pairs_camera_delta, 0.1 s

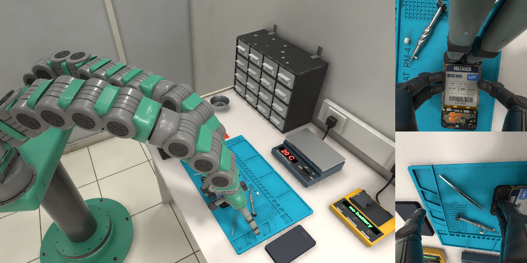R 143 264 859, 33 69 64, -44 -48 76, 126, tips 0 -75 145, 12 75 146, -12 75 147. L 88 214 948, 20 83 51, -86 40 -31, 53, tips 0 36 133, 12 -35 134, -12 -35 134. Camera 819, -4 -73 -68

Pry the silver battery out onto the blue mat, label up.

R: position x=+0 y=+2 z=+2 rotation rx=-0.7 ry=+0.3 rz=-0.2 thumb thumb_x=+0 thumb_y=-1 thumb_z=+0 index index_x=+0 index_y=-6 index_z=+3 middle middle_x=+0 middle_y=+0 middle_z=+0 | L: position x=+0 y=+3 z=+3 rotation rx=+0.1 ry=+0.1 rz=-0.1 grip=+1 thumb thumb_x=+0 thumb_y=+0 thumb_z=+1 index index_x=+0 index_y=+0 index_z=+0 middle middle_x=+0 middle_y=+0 middle_z=+1
